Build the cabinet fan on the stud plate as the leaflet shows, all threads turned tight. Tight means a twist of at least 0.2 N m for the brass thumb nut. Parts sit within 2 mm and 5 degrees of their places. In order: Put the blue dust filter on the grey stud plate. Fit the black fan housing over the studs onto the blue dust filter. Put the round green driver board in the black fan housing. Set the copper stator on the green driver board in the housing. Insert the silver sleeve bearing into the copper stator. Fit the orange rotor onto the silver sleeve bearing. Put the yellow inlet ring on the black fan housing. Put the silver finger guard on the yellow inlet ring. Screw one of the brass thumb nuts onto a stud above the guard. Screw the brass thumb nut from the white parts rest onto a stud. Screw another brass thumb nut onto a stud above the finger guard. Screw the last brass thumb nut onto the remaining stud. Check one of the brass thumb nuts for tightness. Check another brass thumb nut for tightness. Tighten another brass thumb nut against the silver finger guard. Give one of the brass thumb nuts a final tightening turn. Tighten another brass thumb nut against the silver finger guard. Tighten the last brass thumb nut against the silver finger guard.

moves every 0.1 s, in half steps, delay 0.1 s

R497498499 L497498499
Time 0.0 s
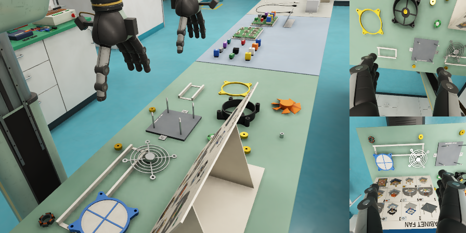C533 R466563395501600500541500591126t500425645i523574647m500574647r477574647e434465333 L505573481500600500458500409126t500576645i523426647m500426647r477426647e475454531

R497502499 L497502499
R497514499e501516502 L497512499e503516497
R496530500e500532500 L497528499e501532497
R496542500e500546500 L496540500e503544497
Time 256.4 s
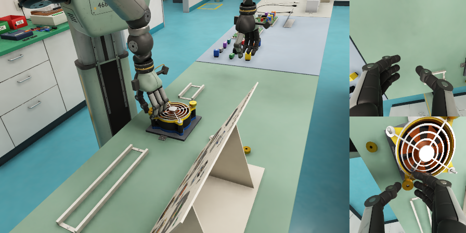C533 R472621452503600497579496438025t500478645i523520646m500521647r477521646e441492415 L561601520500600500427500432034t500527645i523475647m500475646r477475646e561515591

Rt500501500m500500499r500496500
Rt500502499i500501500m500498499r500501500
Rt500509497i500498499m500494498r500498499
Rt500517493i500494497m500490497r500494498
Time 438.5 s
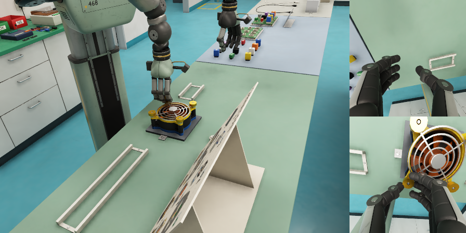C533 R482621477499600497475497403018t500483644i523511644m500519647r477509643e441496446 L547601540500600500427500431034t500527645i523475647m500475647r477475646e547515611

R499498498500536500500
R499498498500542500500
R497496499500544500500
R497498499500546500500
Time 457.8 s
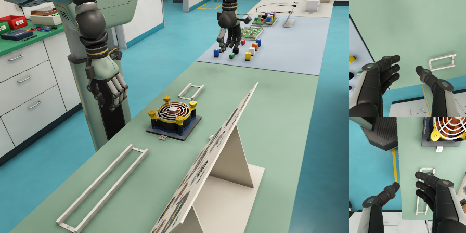C533 R442600436500600500593500462035t500473645i523525646m500525647r477525646e378501414 L547601540500600500427500431034t500527645i523475647m500475647r477475646e546515611

hold
hold
hold
hold
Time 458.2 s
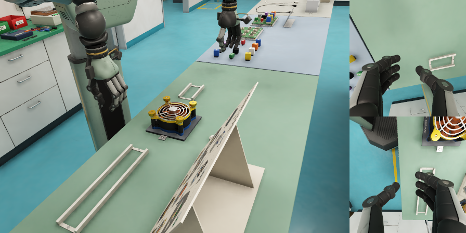C533 R442600436500600500593500462035t500473645i523525646m500525647r477525646e378501414 L547600540500600500427500431034t500527645i523475647m500475647r477475646e546515611

hold
hold
hold
hold
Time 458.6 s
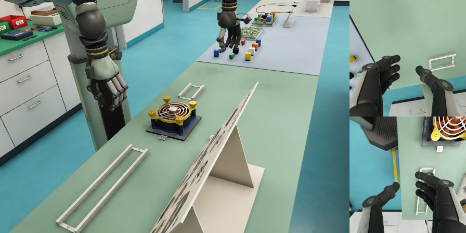C533 R442600436500600500593500462035t500473645i523525646m500525647r477525646e378501414 L547600540500600500427500431034t500527645i523475647m500475647r477475646e546515611

done
